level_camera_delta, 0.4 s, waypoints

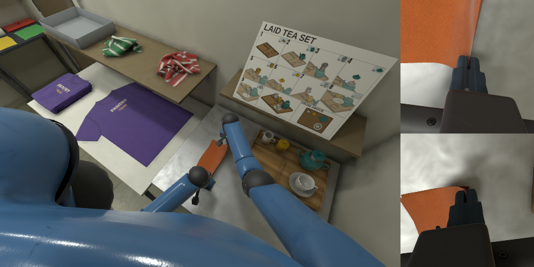R 167 816 463, 14 99 5, 85 -9 -52, 2. L 30 815 229, 17 97 15, 85 -7 -52, 2. Base. Head 19 57. Camera 883, 0 84 54, 100 0 0

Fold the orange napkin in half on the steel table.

R542536476496501493498 L541536476496502493503 E499500
